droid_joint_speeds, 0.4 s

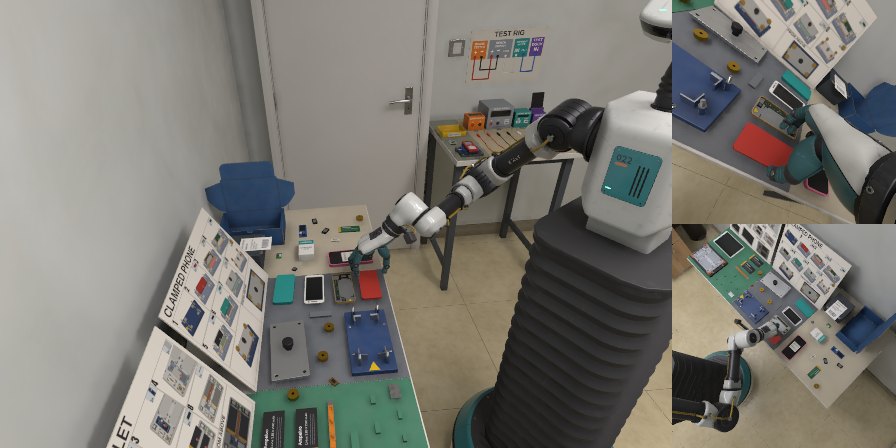R joints -15 44 113 12 -66 53, 387 -448 62, 2 -1 -100, 86 -52 2, 64, tips 15 8 124, 24 86 126, 6 86 125, -10 41 66, -21 39 60. Torso joints 440. Base. Camera 979 297 839, -46 -71 -54, -82 57 -4

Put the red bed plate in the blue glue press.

[0.10, -0.24, -0.26, -0.11, 0.16, -0.22, 0.34, 0.000, 0.000, 0.000, 0.000, 0.000, 0.000, 0.000, 0.000, 0.000, 0.000, 0.000, 0.000, 0.000, 0.000, 0.000, 0.000, 0.000, 0.000, 0.000]
